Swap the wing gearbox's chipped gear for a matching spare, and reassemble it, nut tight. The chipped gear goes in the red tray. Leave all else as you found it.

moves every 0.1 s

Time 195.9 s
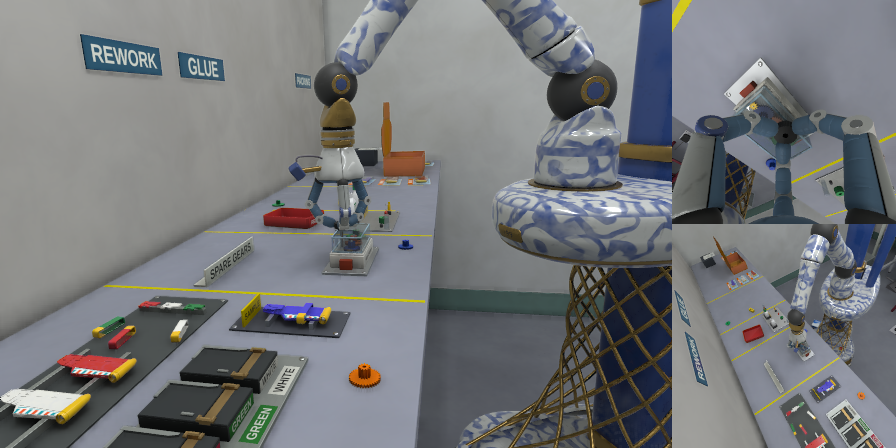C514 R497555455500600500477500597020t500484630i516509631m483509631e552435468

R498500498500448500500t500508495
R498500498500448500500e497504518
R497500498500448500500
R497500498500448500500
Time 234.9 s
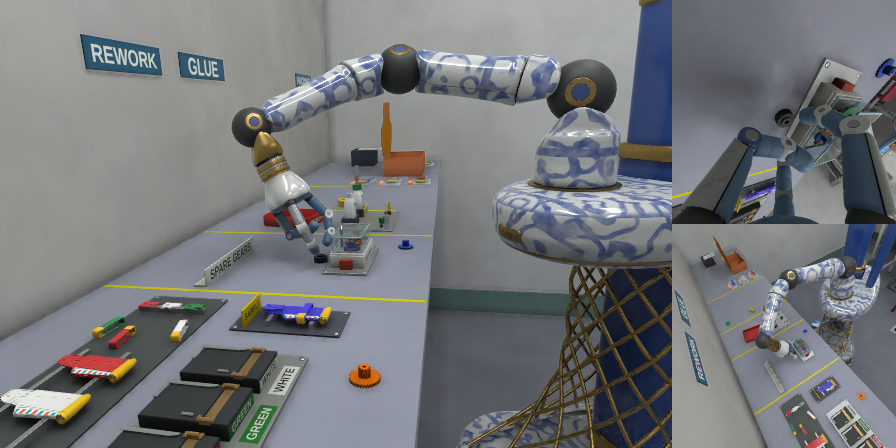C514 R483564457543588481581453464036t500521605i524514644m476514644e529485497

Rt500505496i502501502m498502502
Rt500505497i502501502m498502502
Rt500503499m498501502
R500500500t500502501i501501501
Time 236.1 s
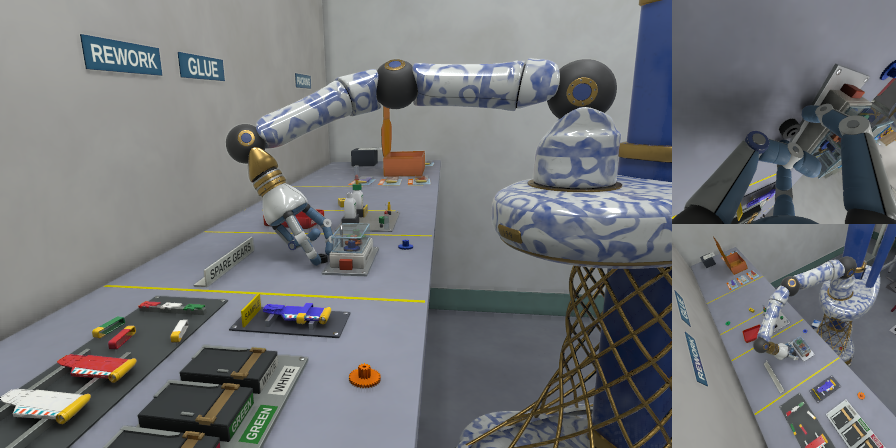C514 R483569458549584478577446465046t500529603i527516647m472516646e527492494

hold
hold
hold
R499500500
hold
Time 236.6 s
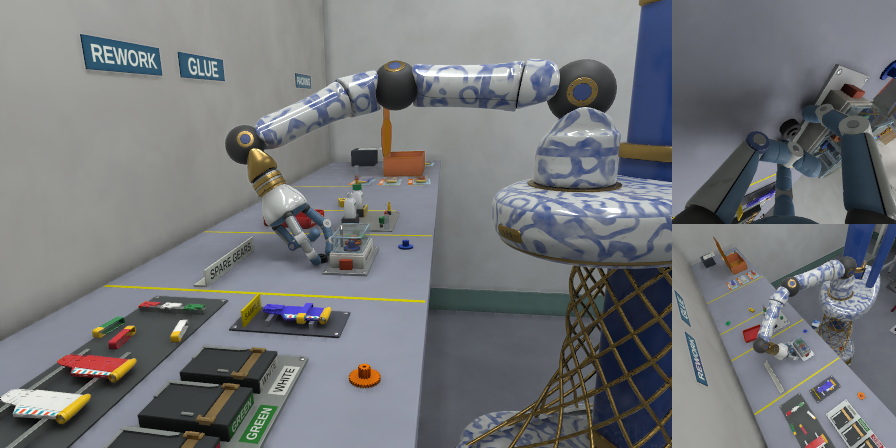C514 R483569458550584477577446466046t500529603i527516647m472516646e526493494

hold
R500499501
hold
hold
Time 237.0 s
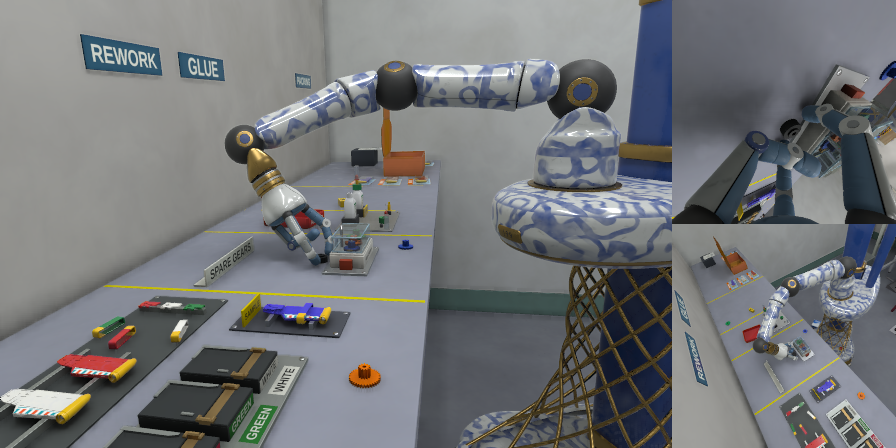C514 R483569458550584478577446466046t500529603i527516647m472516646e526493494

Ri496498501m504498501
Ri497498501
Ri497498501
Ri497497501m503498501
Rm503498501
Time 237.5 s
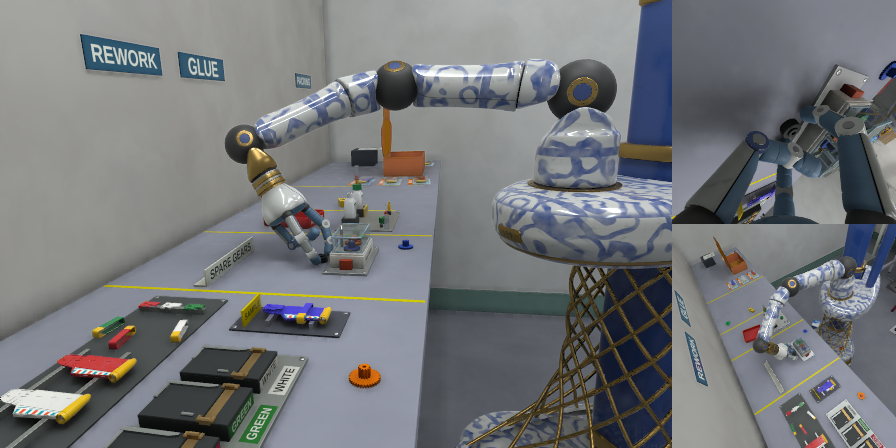C514 R483568458550584478576446466042t500529603i525515648m475515648e526493494

Ri497497501m503497501
Ri496496500m503497501
Ri496496500m504496500
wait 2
R500502499
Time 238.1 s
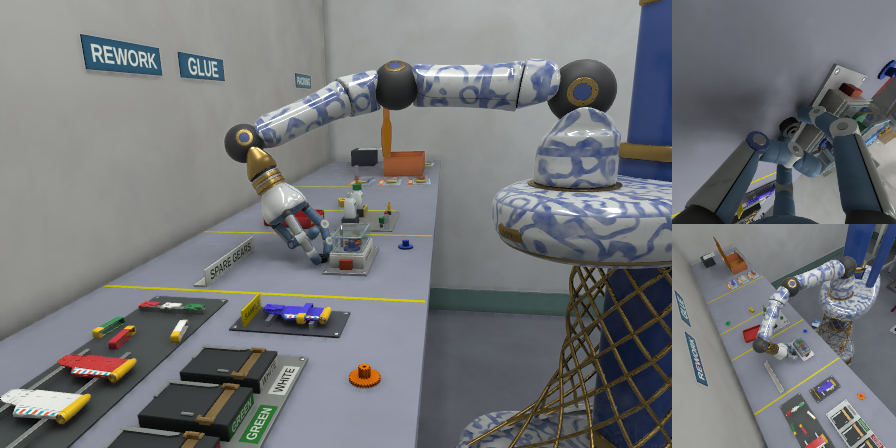C514 R483568458550584477576445466038t500529603i523513650m478513649e526493494

R501501499
hold
R500501500
R500501500
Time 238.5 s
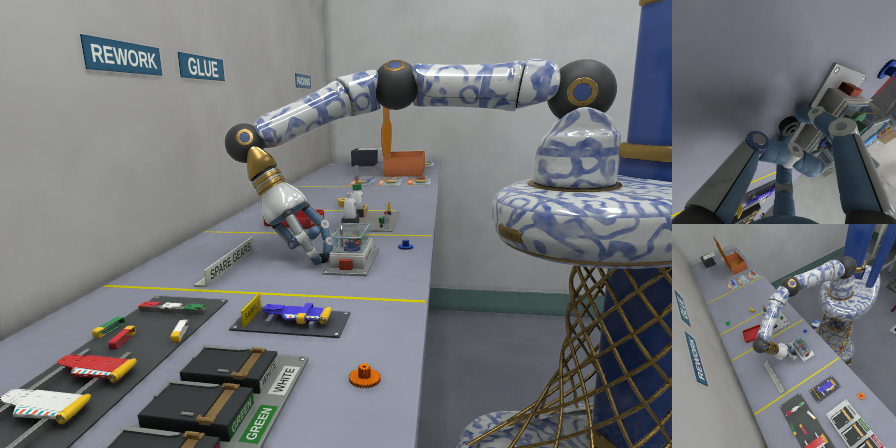C514 R483568457550584477576445466036t500529603i522512649m479512649e526492494

hold
Rm502497500
Ri498497500
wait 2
R500501500
R500500500
hold
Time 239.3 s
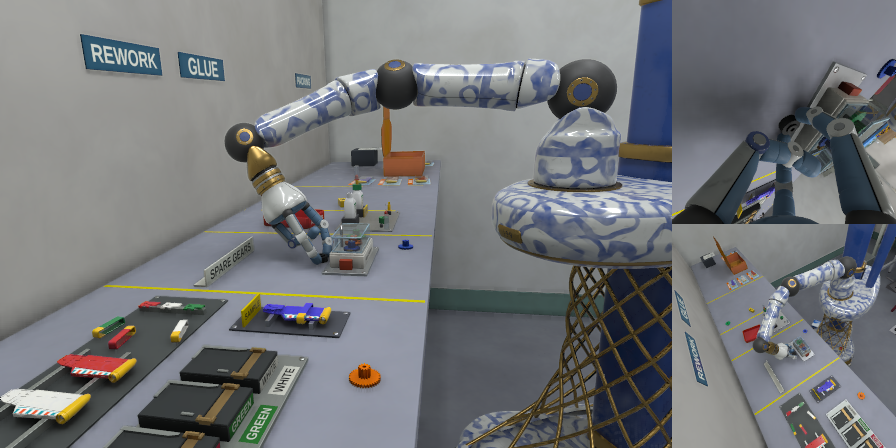C514 R483568457550584477576445466034t500529603i521511650m480511649e526492494

hold
Ri498498500m502498500
Ri498497500m502497500
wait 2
R500500500m502497499
R500499500
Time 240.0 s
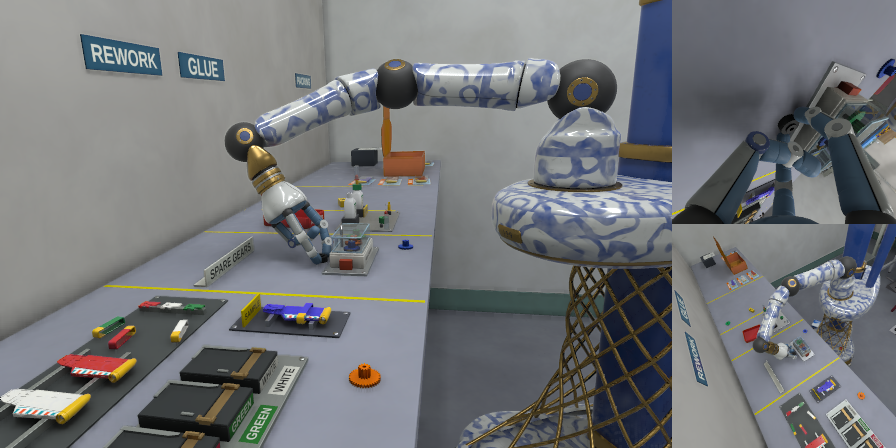C514 R483567457550584477576445466032t500529603i520510650m481510650e526492494

R500497500
R500495500
R500493500i498499500m502499500
R500493500i497498500m503499500
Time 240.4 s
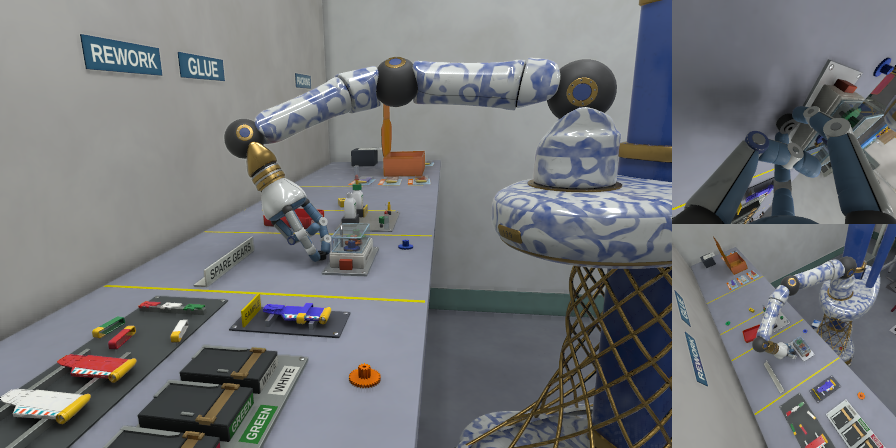C514 R483566458550584478577446466031t500529603i520508650m481508649e527491494

R500495500
Rm503498500
Ri497498499
hold
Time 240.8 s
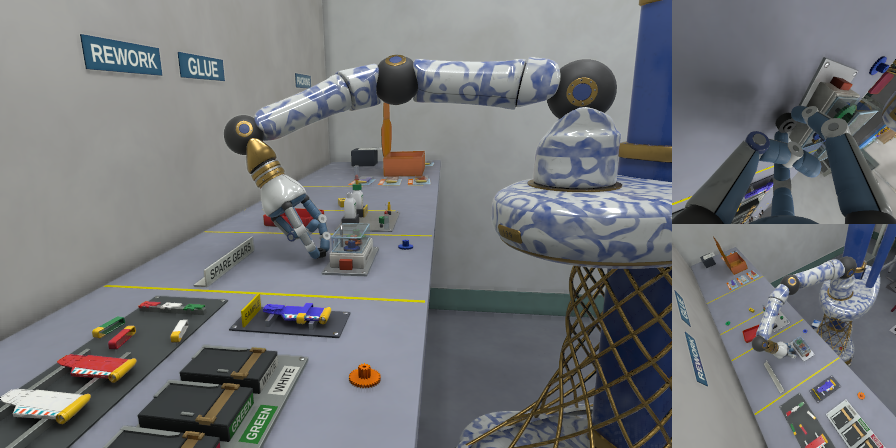C514 R483564458550584478577446466030t500529603i520507651m481506650e527490494

hold
R500495501502501501500e501497503
R499491502505504503500e502489505
R498489504511508506500e506477506
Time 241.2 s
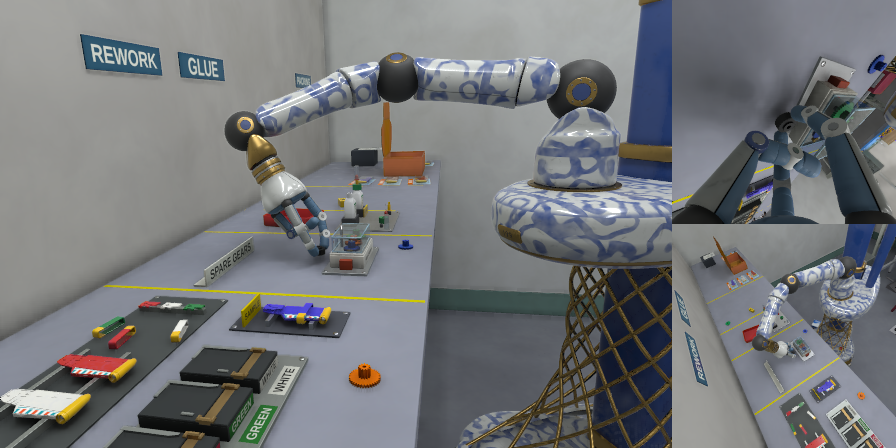C514 R483563458547586479577448462030t500529603i520506651m482506650e528488495

R497490506517511509500e508469504
R496492507520513510500
R496494507520514510500
R496495506520514511500
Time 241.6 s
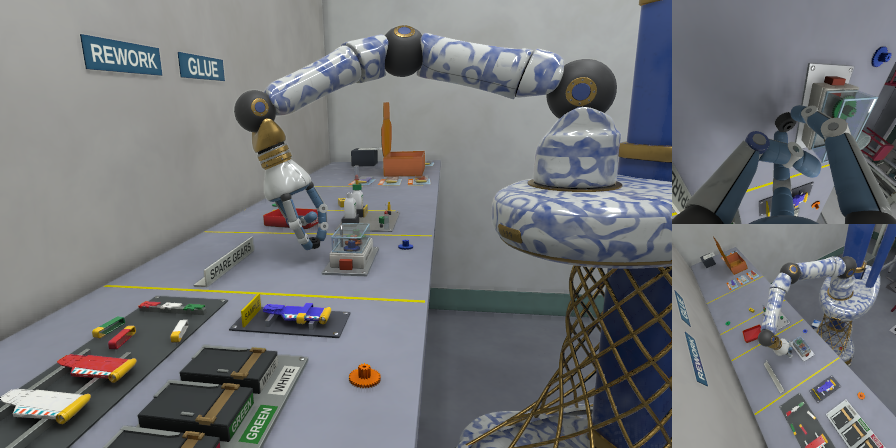C514 R481560461533594497572473437030t500529603i520506651m482506650e531475495

R496496506520514511500
R496497506520514511500
R496498505520514511500
R496498505520513510500
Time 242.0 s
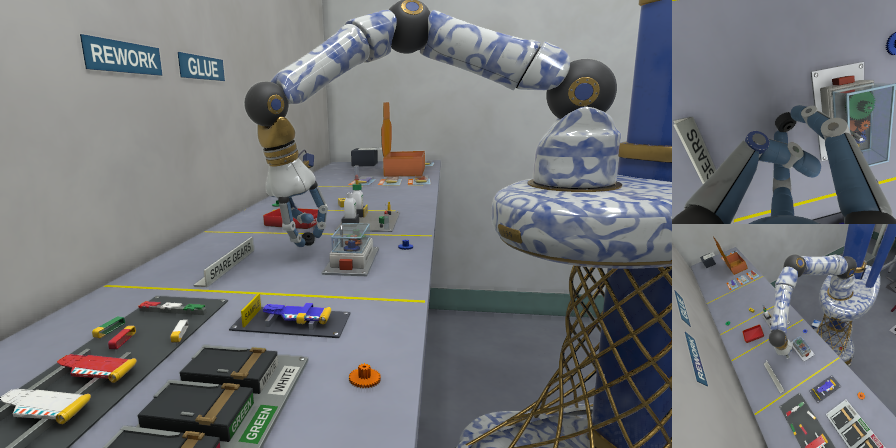C514 R479559464520596518561502421030t500529603i520506651m482506650e532465487

R496499506520513510500
R496500505520514511500e496498475
R495500505520514511500
R495501505520514510500
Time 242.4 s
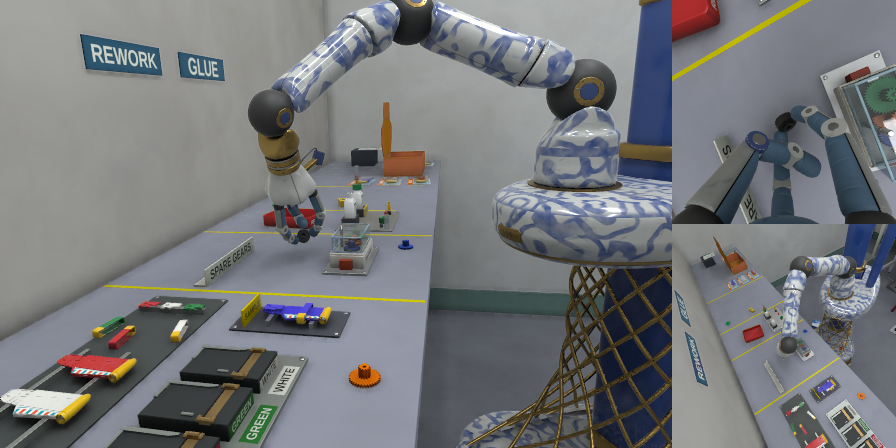C514 R477559468511588545538539416030t500529603i520506651m482506650e530464476

R495502505520514510500
R496503506521514511500
R495503506521513511500
R495504506521513510500
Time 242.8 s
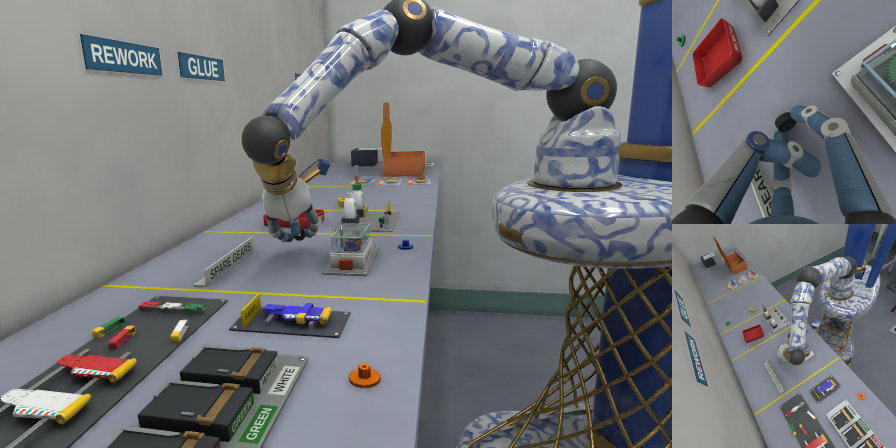C514 R474559471510573568512567427030t500529603i520506651m482506650e527470463

R495506506520513510500
R496509505516511509500
R497510504512508507500
R498507502507504504500
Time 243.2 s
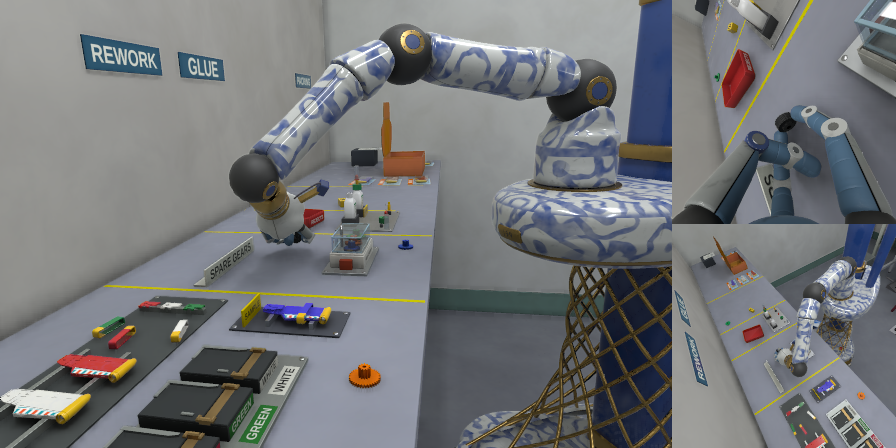C514 R473562474514556581492583444030t500529603i520506651m482506650e524483453

R499504500503501501500
hold
hold
R501501500
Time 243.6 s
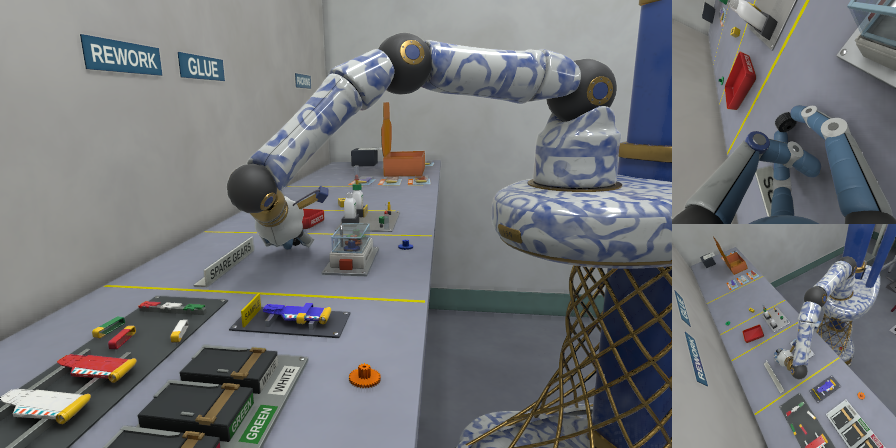C514 R472563474515554583490584447030t500529603i520506651m482506650e524486452

hold
hold
hold
R500501501498500501500
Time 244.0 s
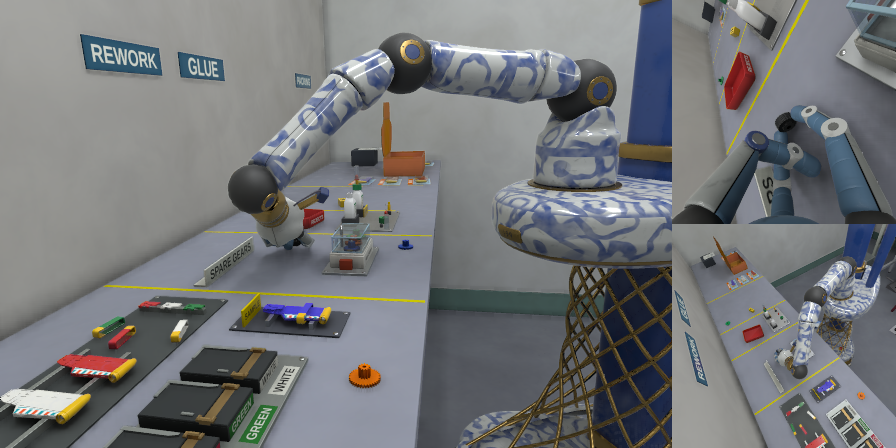C514 R473564474515554583490584446030t500529603i520506651m482506650e524486452

R500503501496500501500
R500503501496501501500
R500503500496500500500
R500502500497500500500
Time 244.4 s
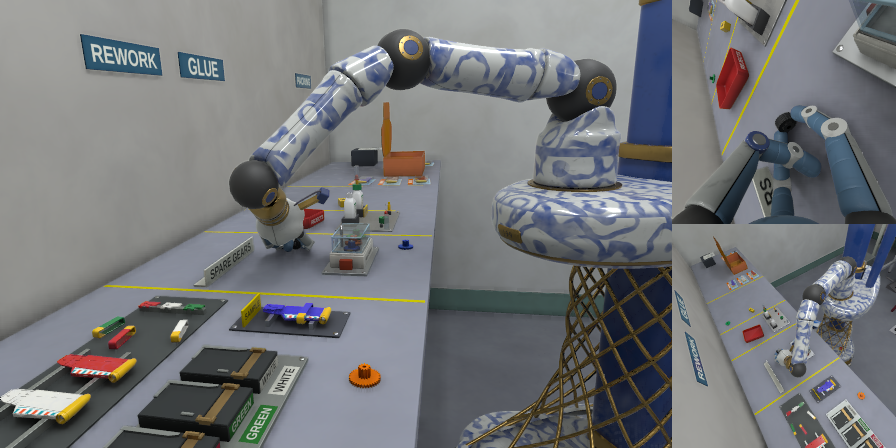C514 R472565474514559579490581442030t500529603i520506651m482506650e524484454

hold
R500500500499500500500
R500500500
hold
hold
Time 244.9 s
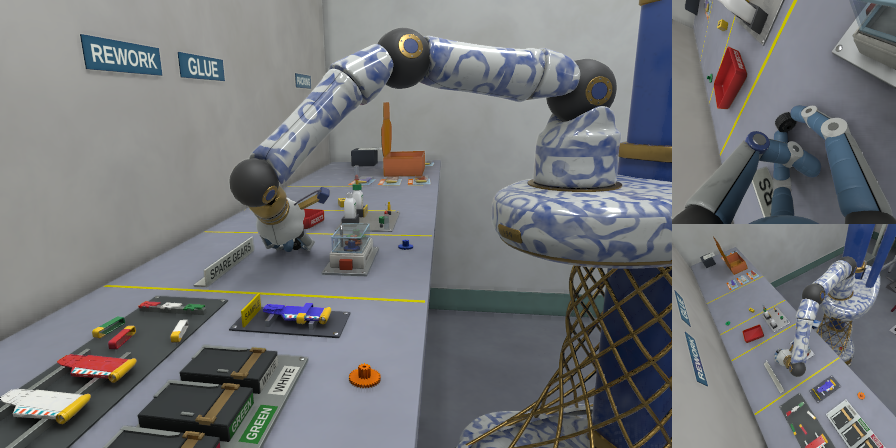C514 R473565474514560579489580441030t500529603i520506651m482506650e524483455

Ri503502500m495503500
Ri504503500m496502500
Ri505503500
Ri503503499m497503499
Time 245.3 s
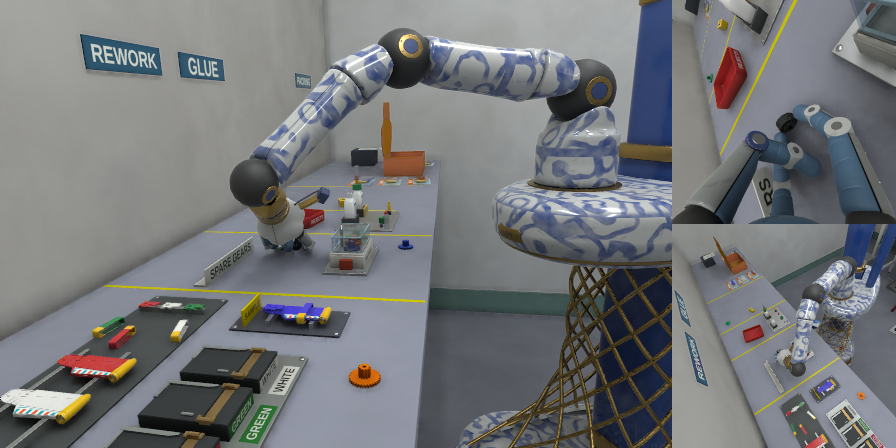C514 R473565474514560579489580441035t500529603i523509650m478508650e524483455

Ri502504499m498504499
Ri502505499m498505499
Rm498504499
Ri502505499
Ri501506499m498504499
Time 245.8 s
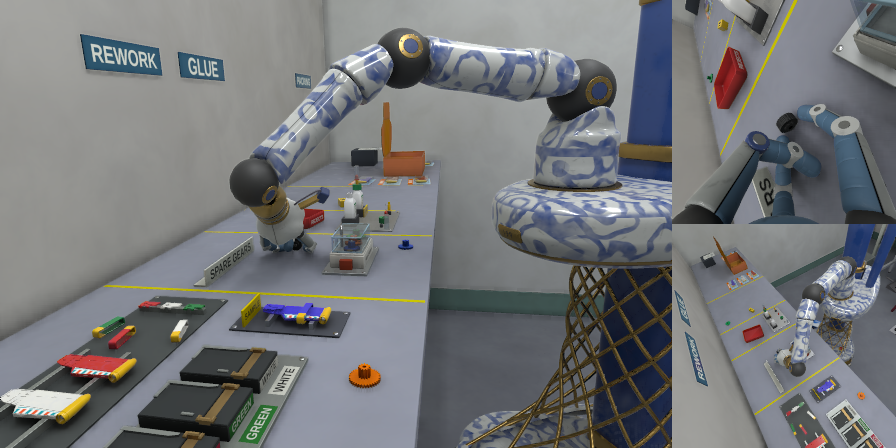C514 R473565474514560579489580441040t500529603i525512648m476512649e524483455

Ri501507499m498505499
Ri499507499m498505499
Ri498506499m500504499
Ri496504499m502502499
R500497500499500501500i495502499m504500499
R500492501496500501500i495499499m505498499e501489510
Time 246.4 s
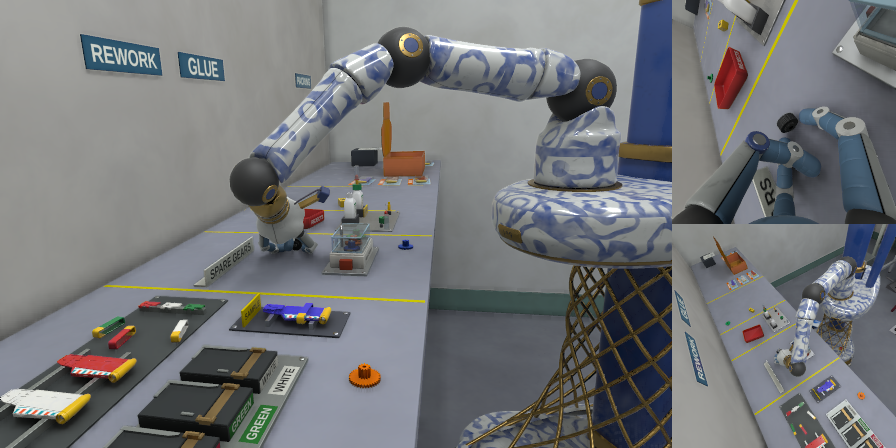C514 R473565474514560579489580441040t500529603i523515646m476515647e524482455

R500489504488500502500i498497501m503497500
R501489506480500503500i502496501m500498501
R502491506476500504500i503498501m498499501
R502494506474500504500m498500500
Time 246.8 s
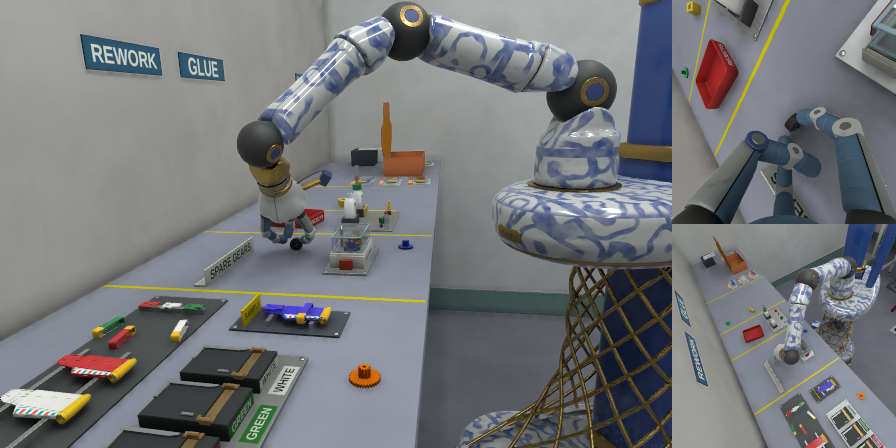C514 R473561476511578561486562423037t500529603i521513647m478513647e528469468

R501496506474500504500
R501497507474500505500
R501499507474500505500
R501500507473500504500e518494551
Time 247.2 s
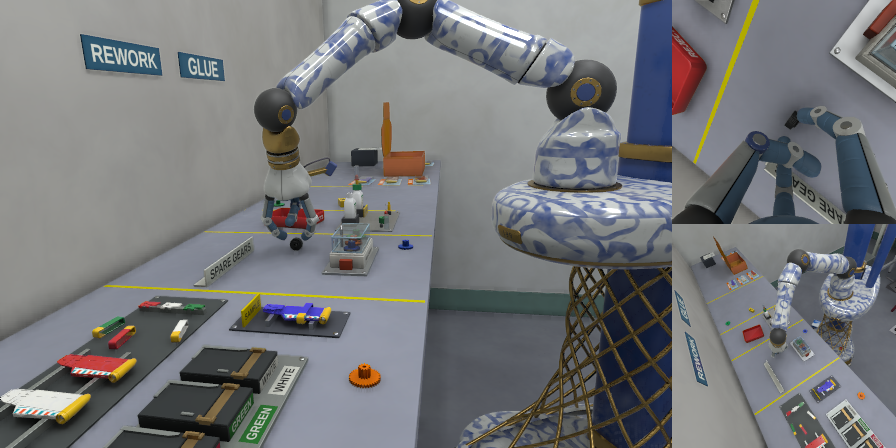C514 R473561477504596528484528405038t500529603i522513647m477513647e535460487

R501501507473500504500e519501552
R502502507474500504500e520507551
R502503506474500504500
R501504506474500504500
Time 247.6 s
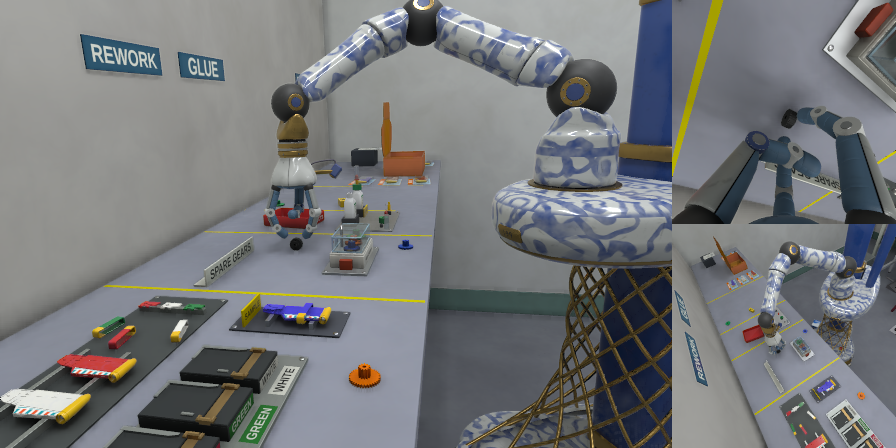C514 R474561478499599490483490402038t500529603i522513647m477513647e543462508

R501505506474500505500
R502506505474500505500
R502508505474500504500
R501509504477500504500
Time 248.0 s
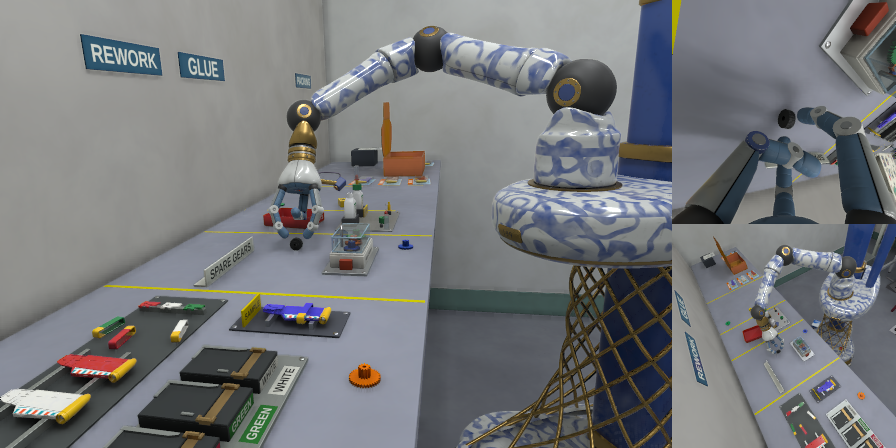C514 R474563479492588454485453413038t500529603i522513647m477513647e551476526

R500507502485500503500
R501505501493500501500
hold
R500501500
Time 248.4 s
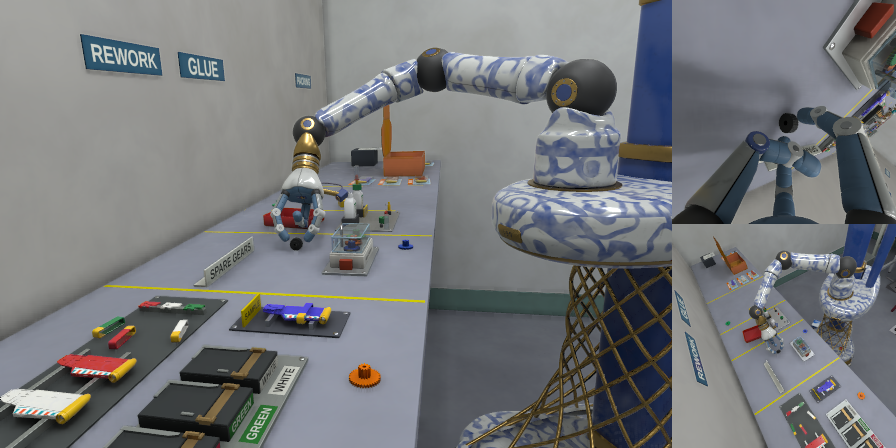C514 R474565480490581442487441420038t500529603i522513647m477513647e554484531

hold
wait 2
R500503500
R501506499499501500500
R501506499
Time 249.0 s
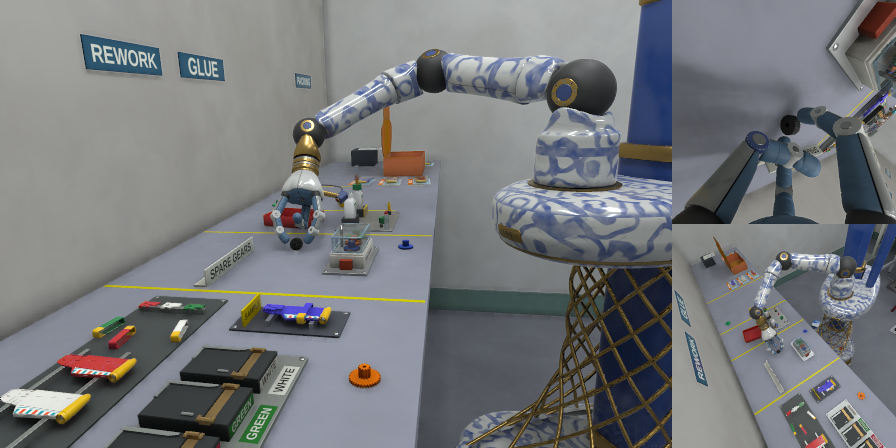C514 R474566480490581442486441421038t500529603i522513647m477513647e554485531

R501505500
R500504500499500501500
hold
hold
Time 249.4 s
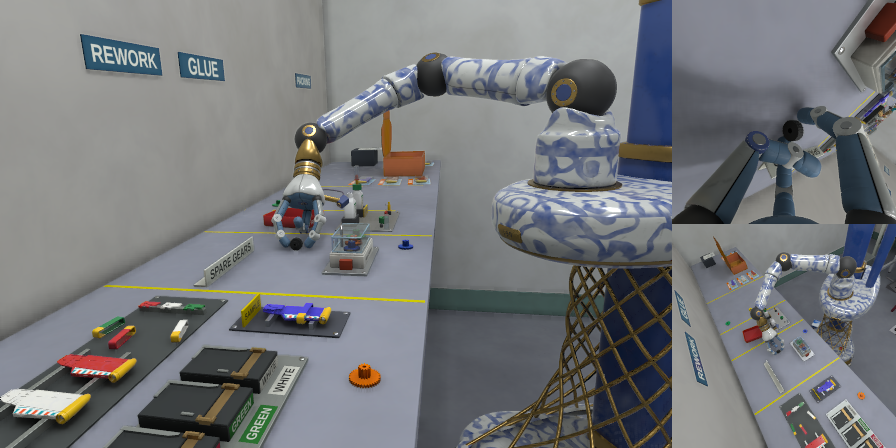C514 R474568480489580441486440421038t500529603i522513647m477513647e554486532

R500500500
hold
hold
Ri496497500m504498501
hold
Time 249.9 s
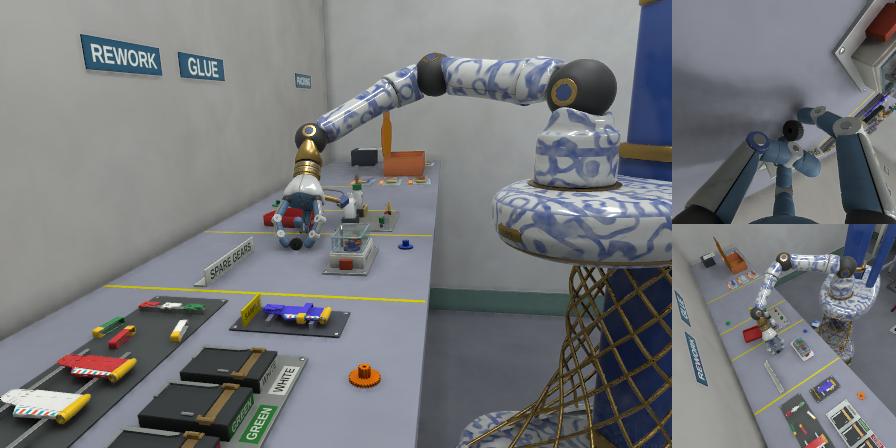C514 R474568480489580441486440421038t500529603i522513647m477513647e554486532

Ri496497500
Ri495497500m505497500
Ri495497499m506497499
Ri494498499m506496499
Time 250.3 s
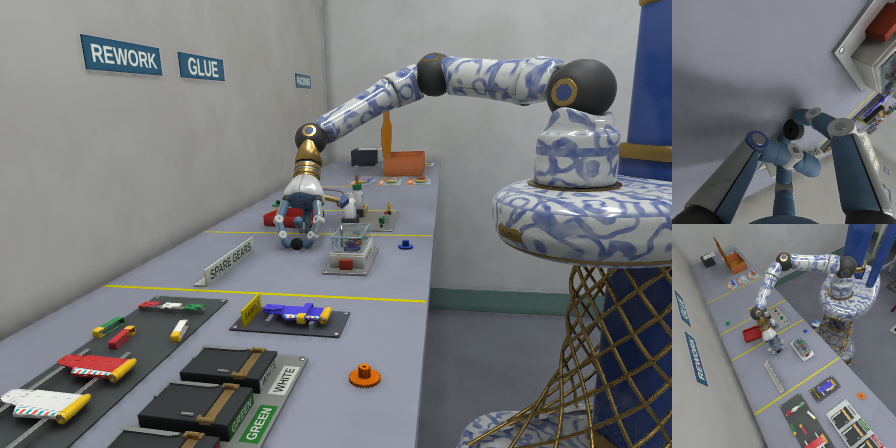C514 R474568480489580441486440421032t500529603i518510648m481511648e554486532

Ri493498498m507496497
Ri492498498m508496497
Ri490498497m509497497
Rm509498497
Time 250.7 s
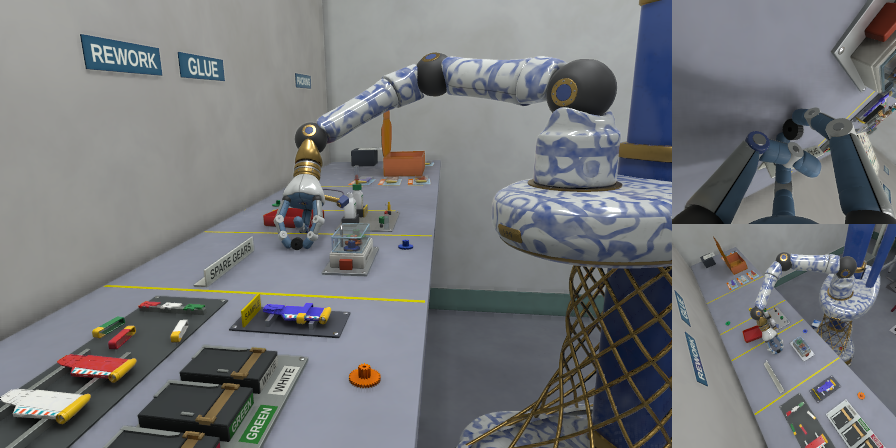C514 R474568480489580441486440421030t500529603i518509648m481509648e554486532

Ri489500496m510498496
hold
hold
R500499500
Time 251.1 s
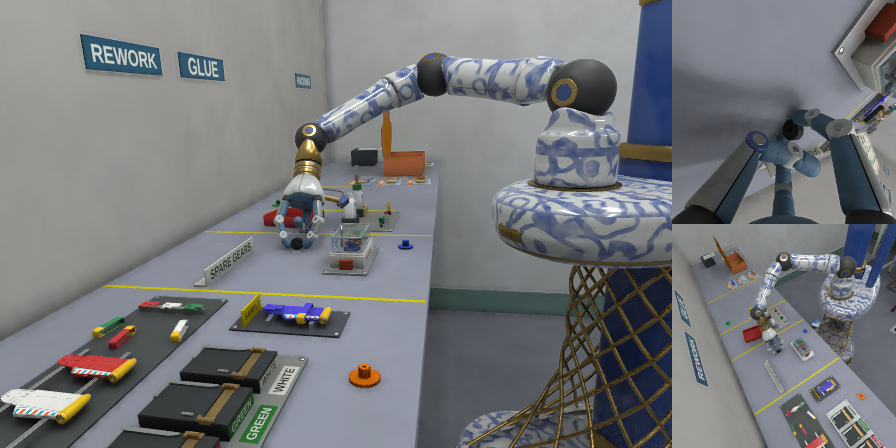C514 R474568480489580441486440421030t500529603i517510648m481510648e554486532

R500498500
R500496500
R500495500
R500495500
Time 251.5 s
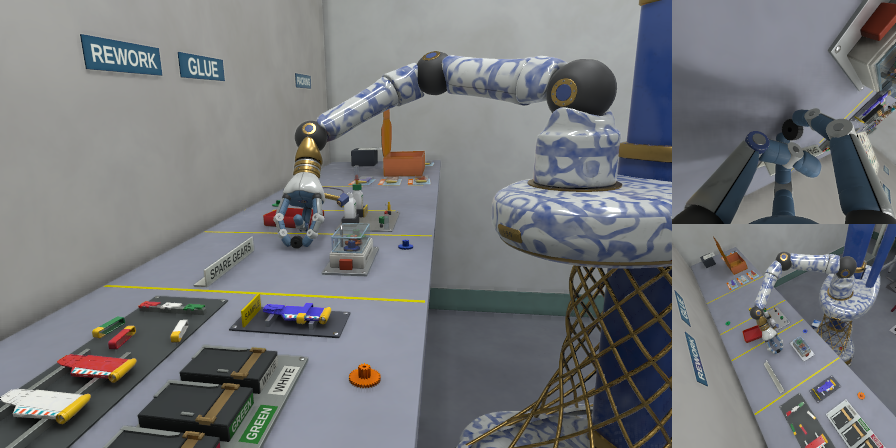C514 R474567480489580441486440421030t500529603i517510648m481509648e554485532

R500495500
hold
hold
hold
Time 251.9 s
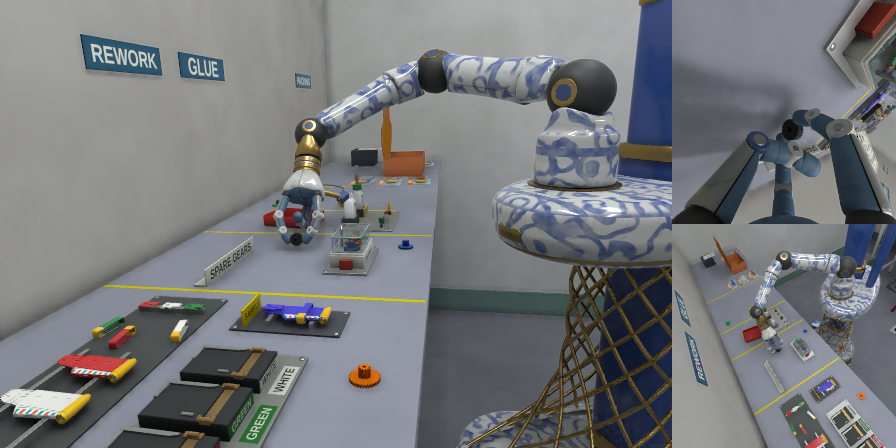C514 R474565480489580441486440421030t500529603i517510648m481509648e554485532

R500497501505500499500
R501495502511500498500
R502494503517500497500
R502494505521500496500
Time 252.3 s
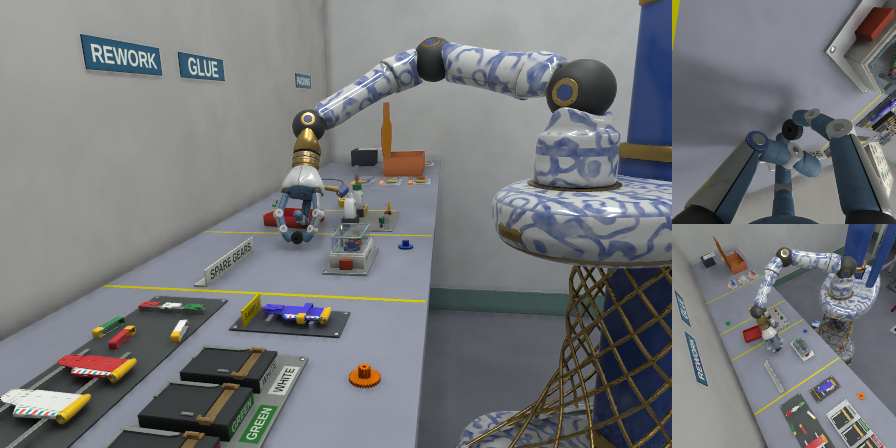C514 R475564481491588453485452414030t500529603i517510648m481509648e552476527

R502495504523500495500e486465468
R501495504524500495500e485470465
R502495504524500496500
R502496503524500496500
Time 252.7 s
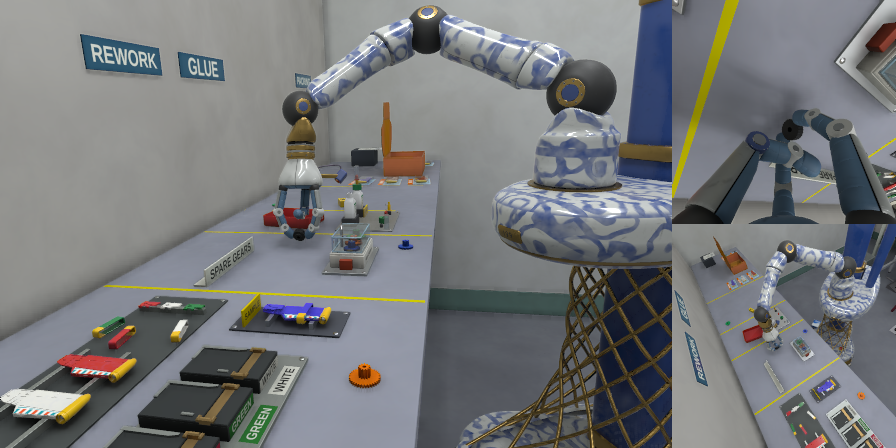C514 R476563484497599485483485403030t500529603i517510648m481509648e546463513

R502497503525500495500
R501498503525500495500
R501498503524500495500
R502499503524500495500
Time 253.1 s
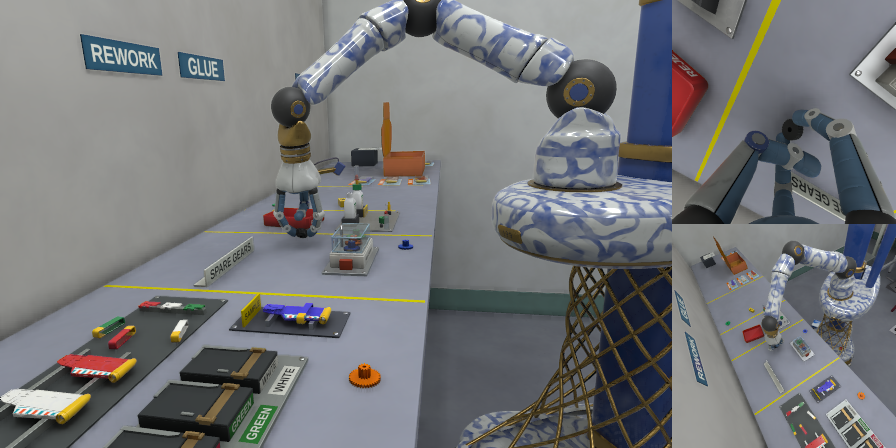C514 R477562487504598521483521404030t500529603i517510648m481509648e539458496

R503500502525500495500
R502501502525500496500
R502502502524500496500e483517466
R502503502524500495500
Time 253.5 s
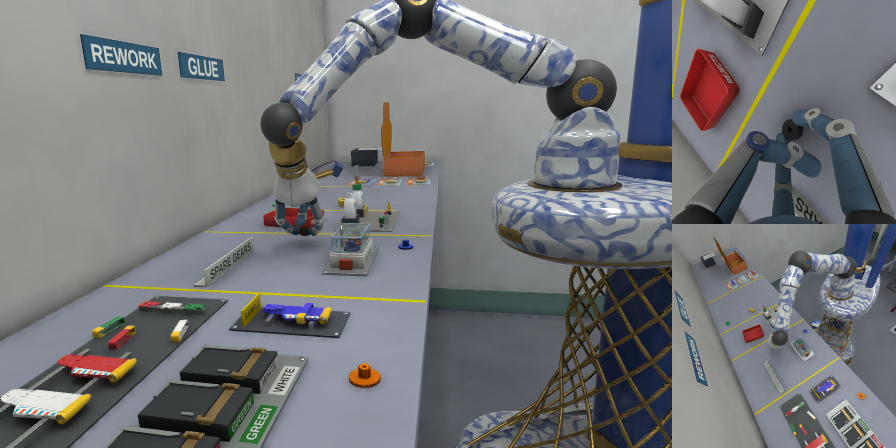C514 R478561489509584553485554417030t500529603i517510648m481509648e532461480

R503505503525500495500
R502506502524499496500
R502507502518499497500
R502508501511500498500
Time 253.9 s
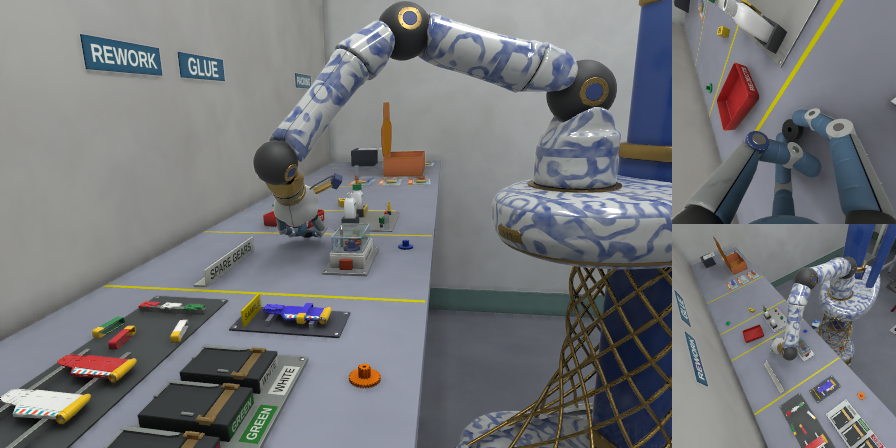C514 R478563491513562577489578439030t500529603i517510648m481509648e527472467

R501507501505500499500
R500506500
R500504500501500500500
hold
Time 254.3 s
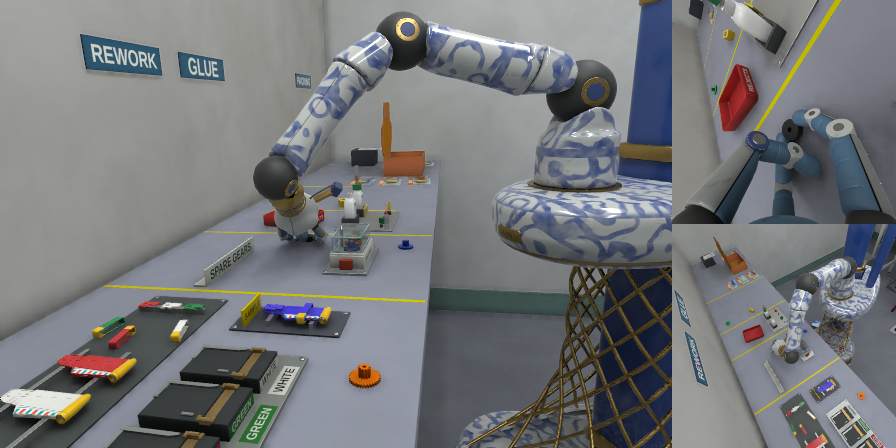C514 R479565491514558580489581443030t500529603i517510648m481509648e525476465

hold
hold
Ri504502499m496503500
hold
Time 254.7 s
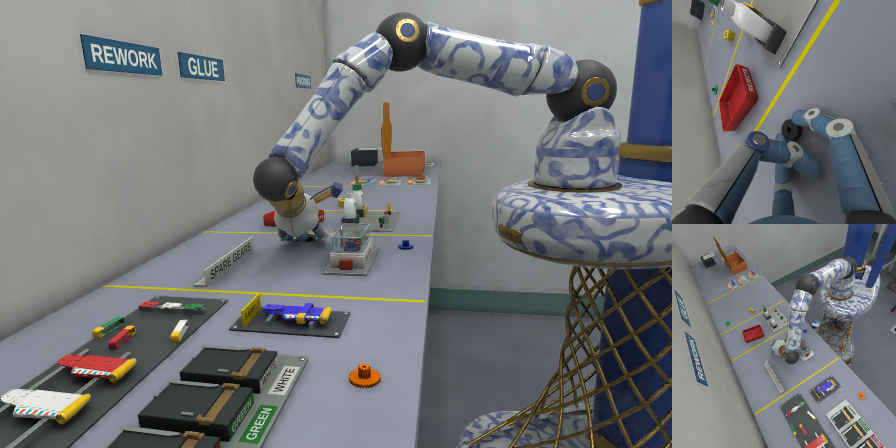C514 R479566491514558580489581443030t500529603i517510647m481509648e525476465

Rm497502499
Ri505504501m497502500
Ri503502501m499501500
Ri503503501
Ri504504501
